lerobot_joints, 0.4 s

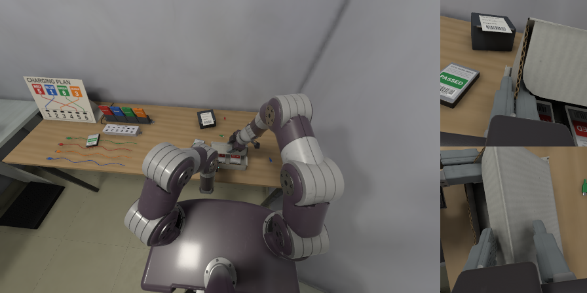R joints -13 33 32 92 -109 -24 35, 473 -8 161, 16 43 -89, 99 -1 17, 43. L joints -28 44 82 64 29 -89 5, 465 96 104, 99 2 -17, 2 -100 1, 6. Torso joints 799. Base. Camera 12 6 862, 55 5 -84, 9 -100 0
{"right_j1.pos": -12.7, "right_j2.pos": 32.5, "right_j3.pos": 31.8, "right_j4.pos": 91.8, "right_j5.pos": -108.8, "right_j6.pos": -23.9, "right_j7.pos": 34.8, "right_grip.pos": 46, "left_j1.pos": -28.0, "left_j2.pos": 43.8, "left_j3.pos": 82.1, "left_j4.pos": 63.6, "left_j5.pos": 28.7, "left_j6.pos": -88.6, "left_j7.pos": 5.2, "left_grip.pos": 6, "t1.pos": 798.6, "forward.pos": 0.0, "left.pos": 0.0, "turn_left.pos": 0.0}

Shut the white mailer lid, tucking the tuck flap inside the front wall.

{"right_j1.pos": -12.8, "right_j2.pos": 32.8, "right_j3.pos": 31.9, "right_j4.pos": 91.4, "right_j5.pos": -108.6, "right_j6.pos": -23.8, "right_j7.pos": 34.6, "right_grip.pos": 46, "left_j1.pos": -28.1, "left_j2.pos": 43.5, "left_j3.pos": 82.1, "left_j4.pos": 63.8, "left_j5.pos": 28.8, "left_j6.pos": -88.5, "left_j7.pos": 5.2, "left_grip.pos": 23, "t1.pos": 798.4, "forward.pos": 0.0, "left.pos": 0.0, "turn_left.pos": 0.0}
